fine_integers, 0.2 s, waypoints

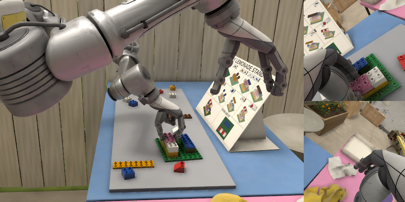R 689 -400 351, 0 0 -100, 100 0 0, 104, tips 9 -10 133, 25 112 135, 7 113 135, -11 113 131. L 597 -39 63, 0 0 -100, -99 -11 0, 25, tips 15 -29 134, 26 -71 135, 7 -71 135, -11 -47 60. Base. Camera 447 -998 538, 9 94 -34, 100 -8 2
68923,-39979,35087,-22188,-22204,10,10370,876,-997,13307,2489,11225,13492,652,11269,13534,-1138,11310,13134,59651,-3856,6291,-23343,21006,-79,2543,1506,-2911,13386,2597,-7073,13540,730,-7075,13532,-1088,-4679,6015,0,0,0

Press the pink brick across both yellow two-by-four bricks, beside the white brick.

68961,-39938,35075,-22198,-22213,9,10370,877,-993,13308,2491,11221,13493,655,11266,13535,-1140,11305,13136,59651,-3856,5491,-23328,21044,104,1112,1605,-6208,12089,2327,-5379,12948,623,-5493,12852,-1087,-4687,6017,6,-57,-3
